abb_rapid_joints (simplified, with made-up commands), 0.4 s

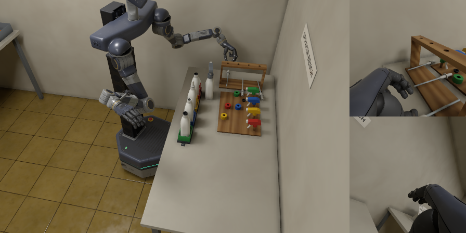R joints 19 31 65 121 51 -93 -51, 381 -498 309, 74 -20 -65, 62 -17 76, 96, tips 15 -12 123, 21 106 124, 4 106 125, -13 107 122, -28 104 102. L joints 88 47 -55 65 90 -70 -23, 472 497 111, 26 -59 -77, -96 -24 -15, 27, tips 15 -25 124, 23 -68 125, 6 -68 126, -10 -40 66, -22 -39 60. Torso joints 537. Base. Camera 1036 -1242 1331, -37 61 -71, 87 50 -3
T_ROB_R: MoveAbsJ [19.1,30.8,65.0,121.1,51.2,-92.5,-51.1], v10, fine, tool0;
T_ROB_R: g_MoveTo 96.0;
T_ROB_R: Set_thumb [15.0,-12.0,123.1];
T_ROB_R: Set_index [21.1,105.7,124.2];
T_ROB_R: Set_middle [4.0,106.3,125.3];
T_ROB_R: Set_ring [-12.5,106.7,121.6];
T_ROB_R: Set_little [-28.1,104.4,102.2];
T_ROB_L: MoveAbsJ [88.1,46.6,-55.0,64.8,90.5,-69.7,-23.4], v10, fine, tool0;
T_ROB_L: g_MoveTo 27.4;
T_ROB_L: Set_thumb [14.5,-25.4,124.4];
T_ROB_L: Set_index [23.3,-67.9,125.0];
T_ROB_L: Set_middle [5.8,-67.8,125.5];
T_ROB_L: Set_ring [-9.8,-40.3,66.2];
T_ROB_L: Set_little [-21.6,-38.7,59.8];
Set_torso [537.5];
Set_base [0.0,0.0,0.0];

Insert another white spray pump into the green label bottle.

T_ROB_R: Set_thumb [14.9,-12.0,123.1];
T_ROB_R: Set_ring [-12.6,106.7,121.6];
T_ROB_L: MoveAbsJ [86.0,46.4,-56.2,60.1,86.7,-68.2,-17.2], v100, fine, tool0;
T_ROB_L: g_MoveTo 27.7;
T_ROB_L: Set_thumb [14.7,-25.5,124.4];
T_ROB_L: Set_index [23.2,-67.9,124.9];
T_ROB_L: Set_ring [-9.9,-40.3,65.6];
T_ROB_L: Set_little [-21.4,-38.6,59.8];
